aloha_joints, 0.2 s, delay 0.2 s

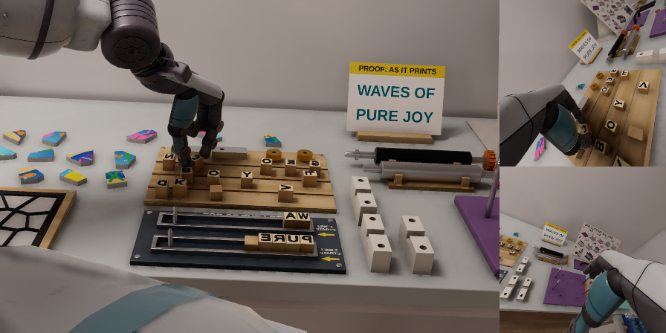R joints 128 63 -62 101 -105 89 -146, 774 -385 313, 0 0 -100, 100 0 0, 119, tips 21 -14 152, 30 130 154, 6 130 155. L joints 142 39 -118 90 76 -43 46, 908 157 36, 1 1 -100, -96 27 -1, 12, tips 22 -35 153, 23 -82 154, 9 -54 93. Torso joints 280. Camera 26 -273 502, 84 32 -45, 37 -93 5
[2.486, 0.677, -2.062, 1.570, 1.323, -0.749, 0.798, 0.10, 0.022, -0.035, 0.153, 0.023, -0.082, 0.154, 0.009, -0.054, 0.093, 2.241, 1.103, -1.078, 1.761, -1.838, 1.560, -2.549, 1.00, 0.021, -0.014, 0.152, 0.030, 0.130, 0.154, 0.006, 0.130, 0.155, 0.280]

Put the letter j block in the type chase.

[2.482, 0.677, -2.062, 1.569, 1.318, -0.746, 0.801, 0.05, 0.021, -0.039, 0.153, 0.023, -0.079, 0.155, 0.009, -0.054, 0.093, 2.241, 1.103, -1.078, 1.761, -1.838, 1.560, -2.549, 1.00, 0.021, -0.014, 0.152, 0.030, 0.130, 0.154, 0.006, 0.130, 0.155, 0.280]
